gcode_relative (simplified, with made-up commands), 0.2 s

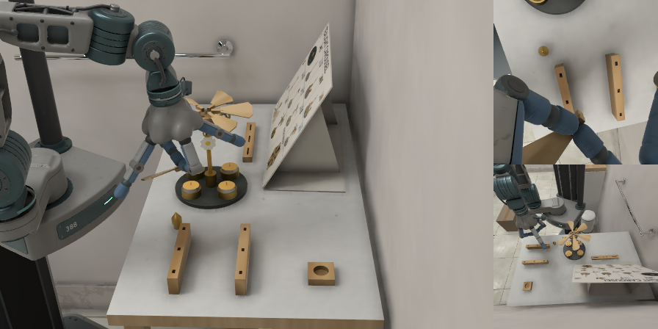R 406 86 181, 8 9 -99, 89 -45 3, 0, tips 0 -10 126, 126 0 136, 0 9 126, -128 0 135. Base. Camera 1058 -693 803, -47 72 -52, 85 53 -3

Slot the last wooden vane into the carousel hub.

G91 G1 X-12.8 Y28.9 Z20.0 A-1.2 B1.1 C7.6 S0.0
